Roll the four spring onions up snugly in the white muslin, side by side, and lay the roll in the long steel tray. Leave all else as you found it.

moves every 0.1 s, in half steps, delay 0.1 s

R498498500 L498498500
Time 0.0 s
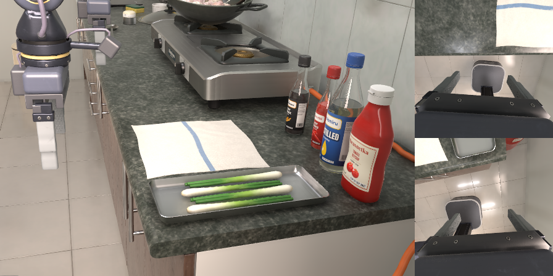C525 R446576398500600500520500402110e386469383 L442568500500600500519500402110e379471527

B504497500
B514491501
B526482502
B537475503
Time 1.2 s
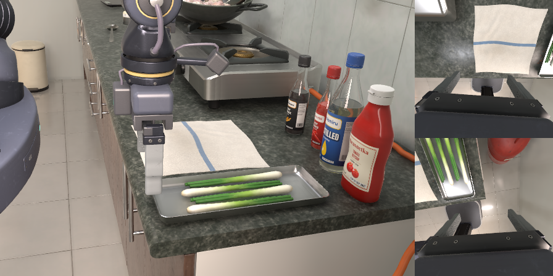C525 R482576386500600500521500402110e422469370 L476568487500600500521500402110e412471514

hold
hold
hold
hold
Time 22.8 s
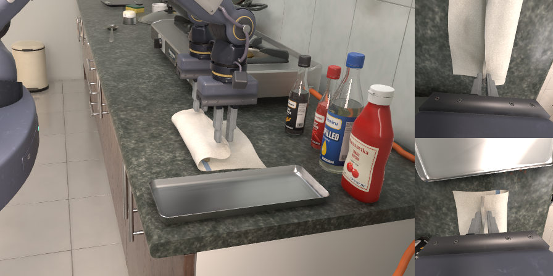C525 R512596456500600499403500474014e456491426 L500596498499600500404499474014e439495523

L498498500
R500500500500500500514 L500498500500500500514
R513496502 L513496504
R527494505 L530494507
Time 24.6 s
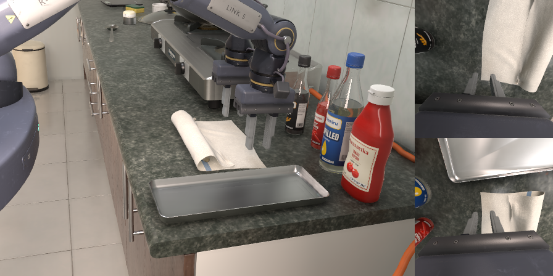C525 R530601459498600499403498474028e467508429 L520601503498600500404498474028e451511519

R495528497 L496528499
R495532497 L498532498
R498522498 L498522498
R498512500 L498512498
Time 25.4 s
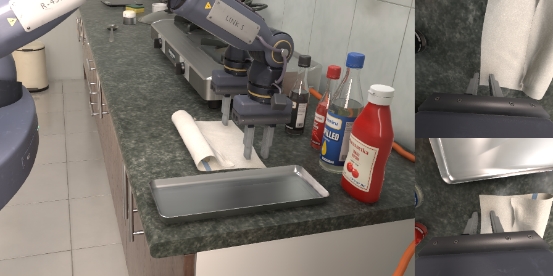C525 R530606459498600500403498474027e469510429 L519606502497600500404497474015e452513519

R485506496500500500476 L487506498500500500495
R487506494 L485506496500500500495
R487506494 L485506496
hold
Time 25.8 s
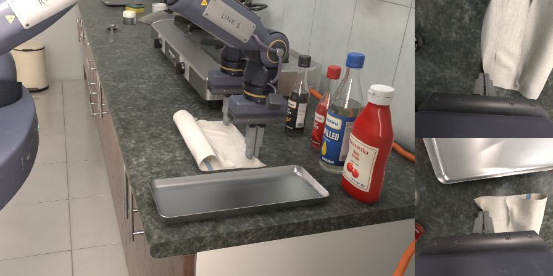C525 R527606458498600499403498474002e467508429 L517606502498600500404498474002e451512520

hold
hold
R489492496 L487488498
R481476495500500498500 L479470495500500498500
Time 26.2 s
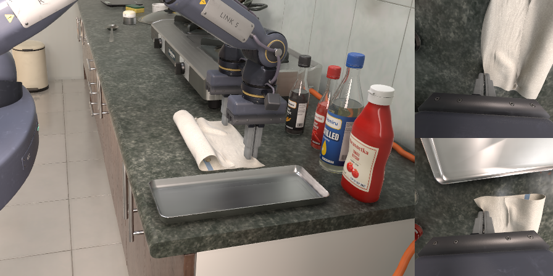C525 R527606458498600499403498474002e467507429 L517606502498600500404498474002e450511520

R473456495 L470450493
R464448494501498496500 L460442493e466452514
R454446490 L447442489502500498500e460448515
R445448487500500500500 L437444486e451444512
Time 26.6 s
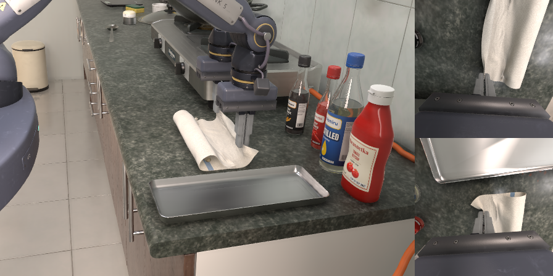C525 R521598457500600500404500474002e462499428 L510596500500600500404500474002e445502522

R435458487 L426454484e451444508
R429470486 L420468483e450450506
R429488486 L420490483e458462505
R435504485 L428512484e472476503
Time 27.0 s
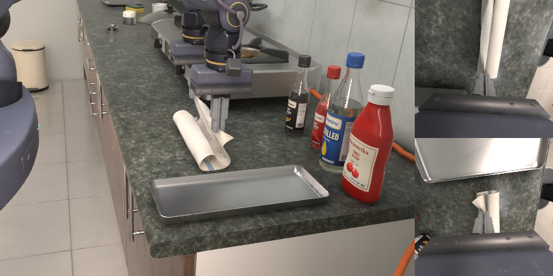C525 R507590454500600500403500474002e452486424 L494588497501600500404501474002e433490524

R445520485 L441530486e488488500
R453532488 L453540488e500498498
R470538493 L470542493
R483534497500500500511 L483538497500500502511
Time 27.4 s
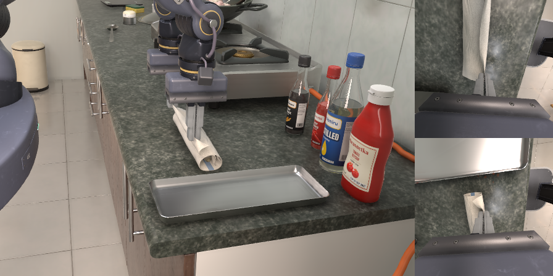C525 R496595452500600500403500474002e447482423 L483595495501600500404501474002e429486524

R487522496 L487522496
R487506496 L487506496
R489490496 L489490496
R491480497 L491482497
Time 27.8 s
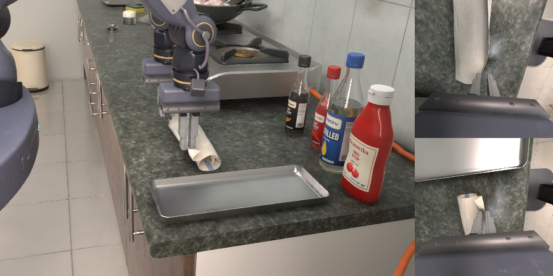C525 R494599451500600500403500474012e448483424 L480599494500600500404500473013e431487524

R495470495 L494470501
R503464491500500500540 L497462507500500500540
R521468482500500500540 L515466518500500500540
R539480477500500500540 L531480525500500500540
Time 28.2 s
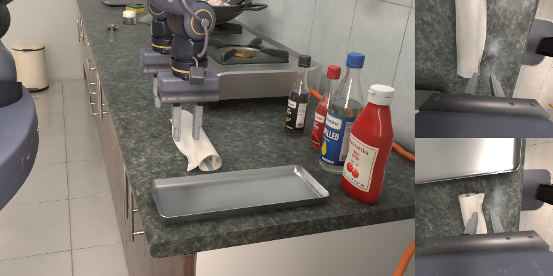C525 R494593450500600500404500474034e445480421 L480593495500600500404500474034e427485525

R547494476500500500535 L539494528500500500534
R543500478 L537500524
R526502485 L523502516
R511500492 L509500507
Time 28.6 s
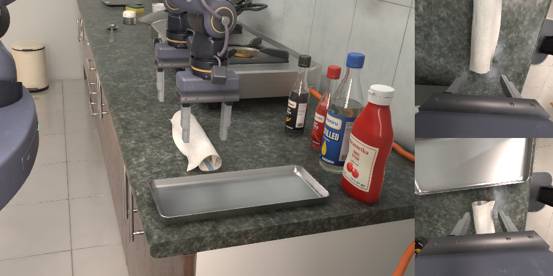C525 R503591445500600500403500474071e449481419 L488591501500600500404500474075e429487526

hold
L500498500
hold
hold
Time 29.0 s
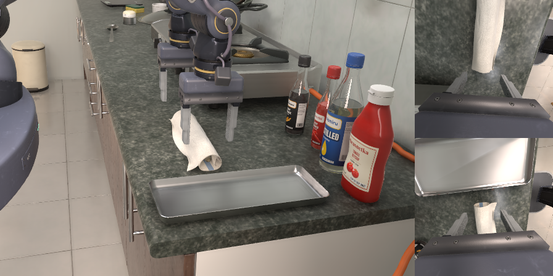C525 R504592445500600500404500474076e450482418 L489591501500600500404500474075e430488527

R496520499 L498520500
R491540497 L500540500
R493548497 L502548500
R496546499 L502544500
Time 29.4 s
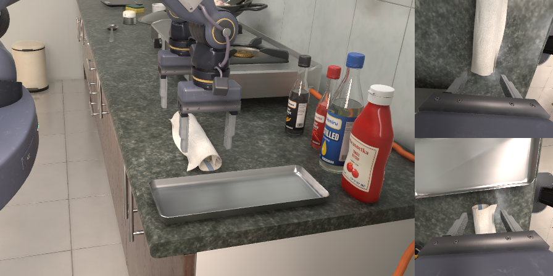C525 R503597444500600500404500474076e451484419 L489597501500600500404500474075e432489527

R498540500 L500538500
R496534501500500500477 L498534498500500500478
R500518500 L498520498
R502506500500500500460 L500506500500500498460
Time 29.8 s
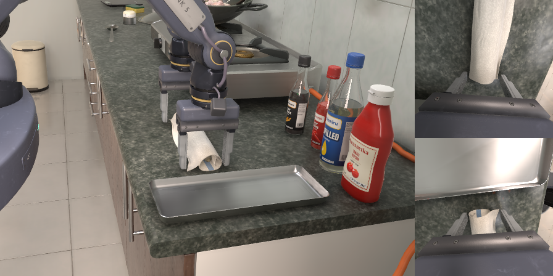C525 R503605445500600499404499474075e455488422 L489605501499600500404499474075e436494526

R504500499500500500460 L502500500500500498460
R504500501500500500490 L502500500500500500460
R504498501502500500490 L502498500500500500490
R502498500500500500490 L500498500500500500490
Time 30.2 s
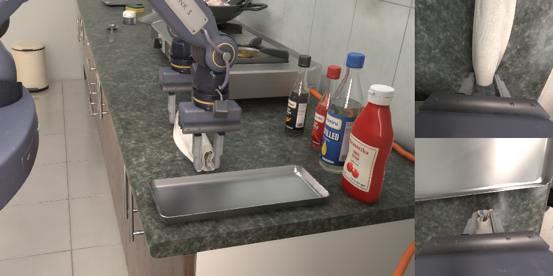C525 R504606445500600500404499474028e456489422 L490606501500600500404500474035e437495526

R500498500500500500490 L500496500500500500490
R500498500500500500490 L500496500500500500490
R500498500500500498490 L500498498500500500490
R500498498500500498490 L498498498500500500490
